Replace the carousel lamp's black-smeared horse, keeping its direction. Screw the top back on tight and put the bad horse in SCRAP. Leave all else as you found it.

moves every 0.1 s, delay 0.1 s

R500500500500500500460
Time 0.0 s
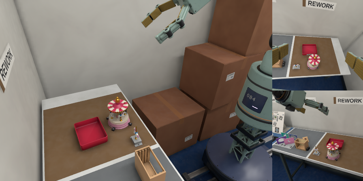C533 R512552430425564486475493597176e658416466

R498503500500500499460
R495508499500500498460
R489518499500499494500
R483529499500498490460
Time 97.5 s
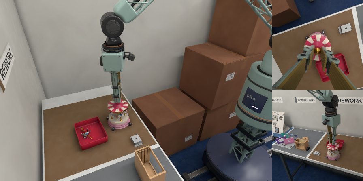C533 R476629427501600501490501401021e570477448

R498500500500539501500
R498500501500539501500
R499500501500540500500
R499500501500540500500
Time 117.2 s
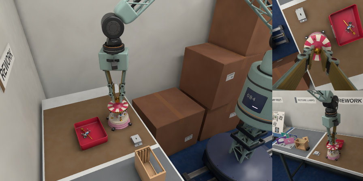C533 R476630427500600500401500512021e570477448

R499500501500540500500
R500500501500539500500
R500500501500539500500
R500500501500540500500
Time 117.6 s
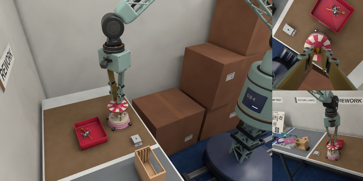C533 R476630427500600500425500566021e570477449

R500500501500537500500
R500500500500522500500
R500500500500507500510
R500500500500502500500
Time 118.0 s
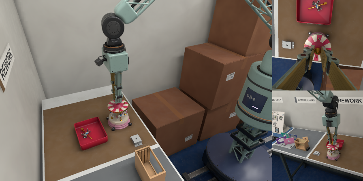C533 R476630427500600500460500592021e570477449

hold
hold
hold
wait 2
R500500500500483500500
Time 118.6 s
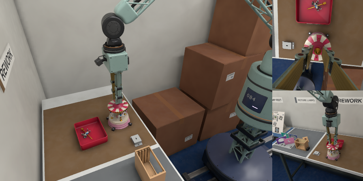C533 R476630427500600500461500592031e570477449

R500500500500465500500
R500500500500459500500
R500500500500460500500
R500500500500459500500
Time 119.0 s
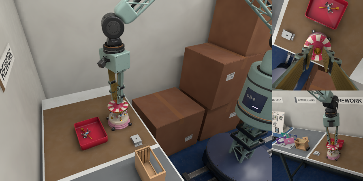C533 R476630427500600500427500568032e570477449

R500500500500459500500
R500500500500460500500
R500500500500460500500
R500500500500460500500
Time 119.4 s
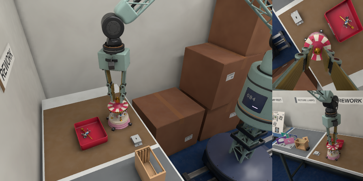C533 R476630427500600500400500505032e570477449

R500500500500460500500
R500500500500459500500
R500500500500460500500
R500500500500460500500
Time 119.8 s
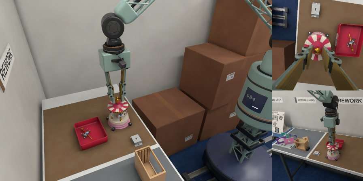C533 R476630427500600500416500445032e570477448

R500500500500459500500
R500500500500460500500
R500500500500460500500
R500500500501460500500
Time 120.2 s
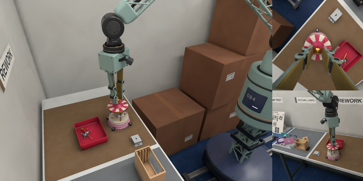C533 R476630427500600500457500410032e570477448

R500500500501463500479
R500501500500477500500
R500501501500492500500
hold
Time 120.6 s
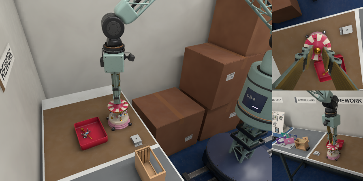C533 R476630427500600501507501400028e570477448

hold
hold
hold
R500500500500518500500
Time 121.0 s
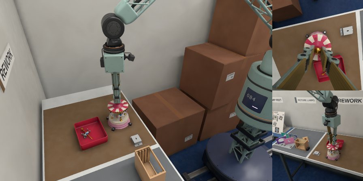C533 R476630427500600501508501400021e570477448

R500500500500535500500
R500500500500540500500
R500500500500540500500
R500500500500540500500
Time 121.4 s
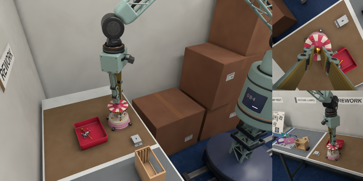C533 R476630428500600501466501406021e569477448

R500500500500541500500
R500500500500540500500
R500500500500540500500
R500500500500541500500
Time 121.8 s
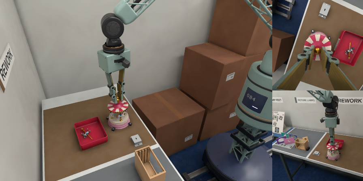C533 R476630428500600500418501443021e569477448

R500500500500540500500
R500500500500540500500
R499500500500541500500
R499500499500534500500
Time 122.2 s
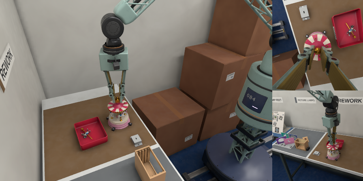C533 R476630428501600500400501509021e569478448

R499499499500518500500
hold
hold
R499499500499502501521
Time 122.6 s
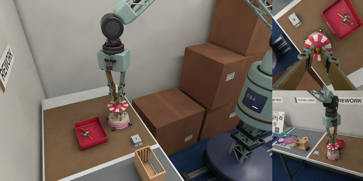C533 R476630428501600500405501530021e569478448

hold
R499499500500502500500
R500501500
hold
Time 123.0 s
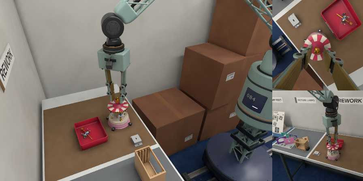C533 R475630428500600500405500531042e569477449

hold
hold
R500494500
R500486500
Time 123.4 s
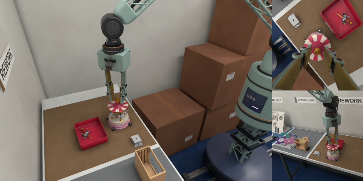C533 R475629428501600500405501532042e570477449

R501472500500500502500
R504463501499500503500
R513460502498500507500
R520464504498500510500
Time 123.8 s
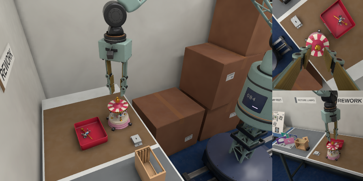C533 R477617428496600499405497532042e575470450

R527468506498500512500
R531473507498500512500
R527482506498500508500
R519489504499500503500
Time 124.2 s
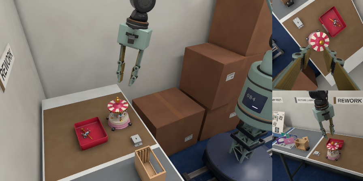C533 R490603431476597495408479532042e599446455

R508497502500500500500
R502499500
R500500500
hold
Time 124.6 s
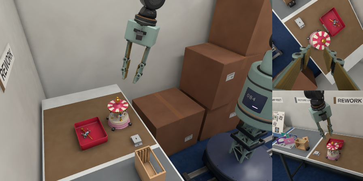C533 R492602431475597495408478532042e601444455

hold
hold
hold
hold
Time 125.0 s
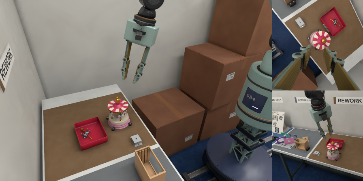C533 R492602431476597495408479532042e601445455

hold
hold
hold
hold
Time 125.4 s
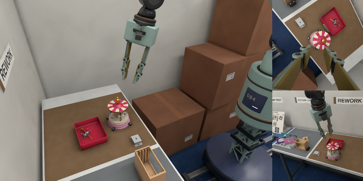C533 R492602431476597495408479532042e601445455

hold
hold
hold
hold
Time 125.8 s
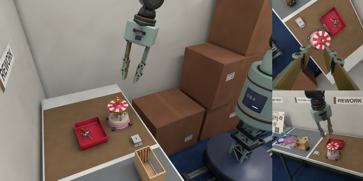C533 R492602431476597495408479532042e601445455

done
